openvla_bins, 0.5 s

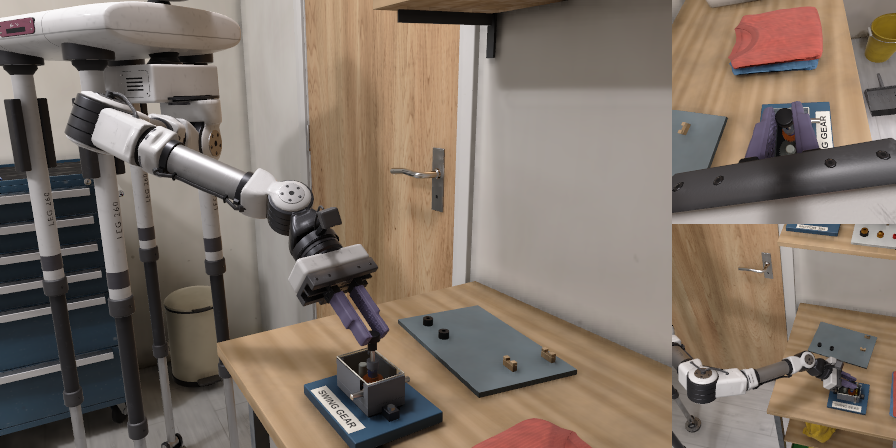R 45 138 693, 51 73 -47, -79 17 -59, 19. Base. Camera 428, -3 -97 -25

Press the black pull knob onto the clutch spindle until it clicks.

128 131 129 128 128 128 0 128 128 128
